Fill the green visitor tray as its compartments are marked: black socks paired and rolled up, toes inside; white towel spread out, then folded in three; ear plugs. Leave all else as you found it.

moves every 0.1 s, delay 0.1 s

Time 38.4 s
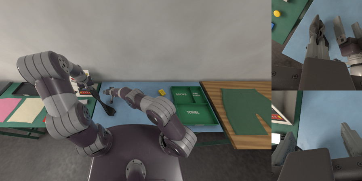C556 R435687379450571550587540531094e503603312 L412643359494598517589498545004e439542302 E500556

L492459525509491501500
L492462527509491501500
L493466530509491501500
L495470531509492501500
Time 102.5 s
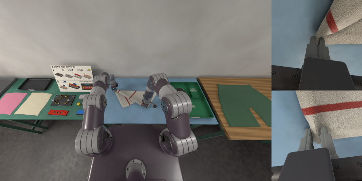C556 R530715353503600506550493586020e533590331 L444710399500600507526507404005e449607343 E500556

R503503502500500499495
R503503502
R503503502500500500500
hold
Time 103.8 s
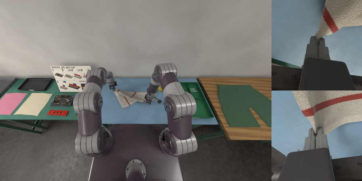C556 R535695353502600504540496592005e538571330 L444692388500600505521504402005e449586335 E500556

R511453492497491500500 L503458468496504500500
R511455489497491500500 L503459465497504500500
R510460485498492501500 L503462461498504500500
R510464482499492501500 L503466458498504500500
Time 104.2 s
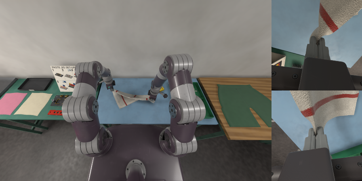C556 R540675350501600501527499596005e543554320 L446673374500600502514502401005e451566324 E500556

R510468480500491500500 L503470456498504500500
R511470478499491500500 L502472453499504500500
R511472476499492500500 L502474451499505500500
R510475475500492499500 L503475451499504500500
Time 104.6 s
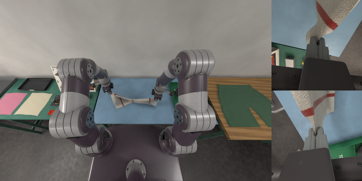C556 R544661342500600501515500599005e547542307 L447660355500600501508501400005e452551308 E500556

R510477475499492499500 L503476451499504500500
R509481479499492500500 L502480456499504500500
R508494492499494500500 L502494474498503500500
R505508507500496500500 L502510497498502500500
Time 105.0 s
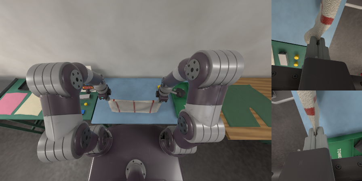C556 R548651333500600500503500600005e549535294 L448650336500600502502502400005e453540289 E500556

R502519527e501505509 L501521522e497500549
R501525541e500524541 L500525540e497496540
R500526548e500512530 L500528548e497523552
R500523548e500528542 L500525548e499513530
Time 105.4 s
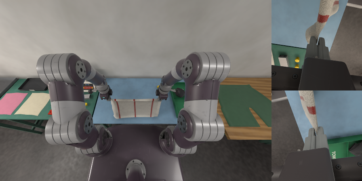C556 R550658343500600500500500600005e550542305 L449657342500600500500500400005e453543303 E500556

R500524545e500514524 L500525544e499530540
R501527542e500533539 L500527542e499516523
R501532541e500518523 L500532540e499537537
R500536538e500542534 L500536539
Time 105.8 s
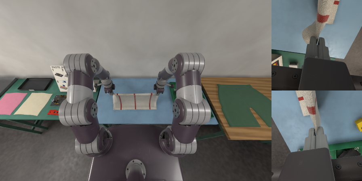C556 R550669362500600500500500600005e550555322 L449669362500600499500499400005e452556320 E500556

R500540537e500546532 L500539537
R500540535 L500539534502500500500
R500540532 L500540532503500500500
R500540531503500500500 L500540531504500500500
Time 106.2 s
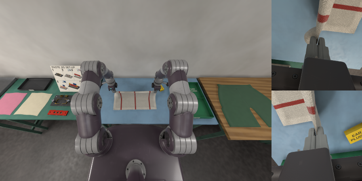C556 R550686378500600499500501600005e550574335 L449686378500600499500499400005e452575334 E500556

R500541532504500500500 L500541531
R501541531504500500500 L500541531503500500500
R500536527504499500500 L500535527504500500500
R500529521504499500514 L500528521504500500514
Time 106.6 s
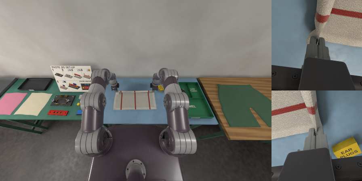C556 R550705392500600502500498600005e550597342 L449705392500600501500501400005e452598341 E500556

R500515515504500500500 L500514515505500501500
R500503511504500500520 L500503510505500501528
R500498508503500500500 L501498509505500500500
R500496508503500500500 L500496508504500500500
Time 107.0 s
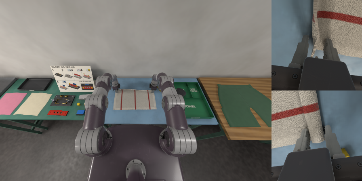C556 R550713400500600506500494600038e550609343 L449713399500600507500507400038e452610342 E500556

R501486506 L499485506
R502474503502500500500 L498474503501500500500
R503468501 L497468501
R502470500501500500500 L497469500
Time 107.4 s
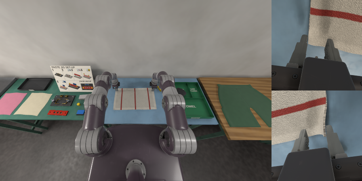C556 R550707402500600509500491600038e550605343 L448707402500599510500510401038e452605342 E500556

R501481500 L498481500
hold
hold
hold
